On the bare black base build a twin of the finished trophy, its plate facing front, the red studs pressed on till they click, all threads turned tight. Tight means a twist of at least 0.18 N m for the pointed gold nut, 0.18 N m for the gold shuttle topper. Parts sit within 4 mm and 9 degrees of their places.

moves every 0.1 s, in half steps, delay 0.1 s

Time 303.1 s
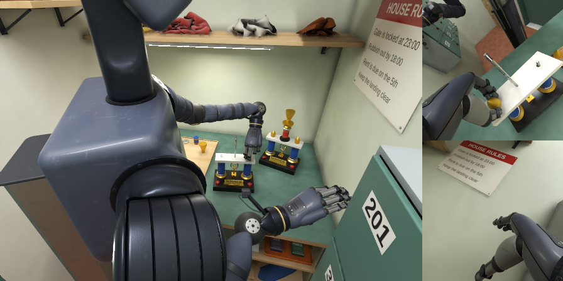C533 R574615346581554523552416514096t515488623i521606624m504606625r487607622l472604602e483635265 L542657457500600500535500594018t517469624i524437625m506436625r490457556l478458551e482599454

L502498496500506500500t497490497i499503499m500504498
hold
L504500495500500500500t498492498i499502500m500503499
L504500495500494500500t499497499i500501500m500501500
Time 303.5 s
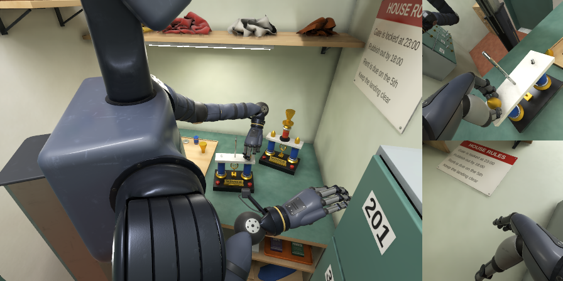C533 R573615346581553523551415514096t515488623i521606624m504606625r487607622l472604602e483635265 L542657458500600500537500593018t516470624i523436625m506436624r490457556l478458551e483599454

L502500495500486500500t500501500i501500500m500499500
L502500496500454500500t500502500i500498500m500498500
L502500496500418500500i500498500
L498500499500398500500
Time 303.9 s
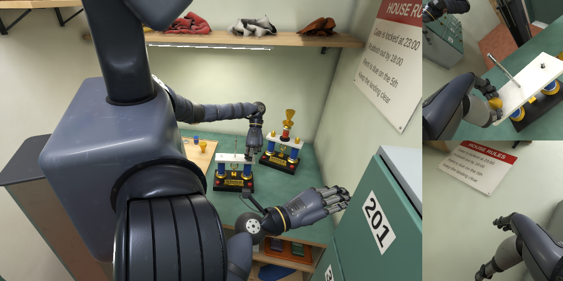C533 R574615346581554523552416514096t515488623i521606624m504606625r487607622l472604602e483635265 L543657457500600500504500600023t517473624i524435625m506434625r490457556l478458551e475601455

L497500501501396498500
L497498501501396498500i500501500
L498498499500396500500
L501500498500396500500
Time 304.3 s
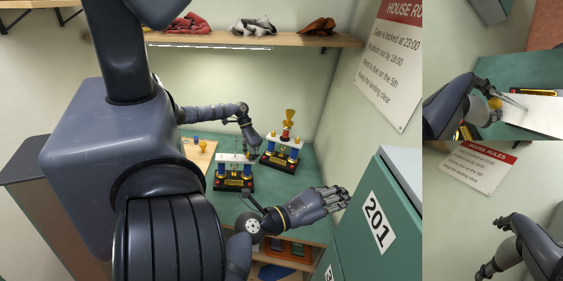C533 R573615346581553523551415514096t515488623i521606624m504606625r487607622l472604602e483635265 L542657457499600500432499574023t516472624i524435625m506434625r490457556l478458551e454604456

L502500496501398498500t500501500i500499500r500501502l500501501
L502500496500402496500e438542457
L501500498499402497500l500500501e459572429
L499500502500428500500r500501502l501500501
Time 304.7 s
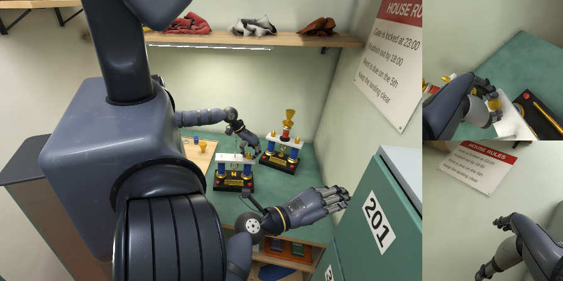C533 R573615346581553523551415514096t515488623i521606624m504606625r487607622l472604602e483635265 L542658457500600499400500508025t516474624i524434625m506434625r490458558l478459552e440611448

L499498502503468499500t500499500l500500501
Lt499500500i500499500m500499500r500500503l501502505
L500502500r500500504
Ll500500503
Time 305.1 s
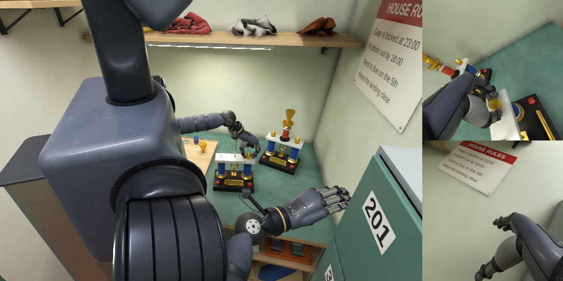C533 R574615346581553523552416514096t515488623i521606624m504606625r487607622l472604602e483635265 L542657457501600500400501494025t516473624i524433625m506433625r490458561l479461556e439614445

Ll500500502
L501500498500502500500t500496500i500504500m500504500r500501504l500501503
L501500498500508500500t500494499i499502500m500502500r500501503l501501502
L500500500500518500500t501485496i499506498m500506498r500500499l501500499
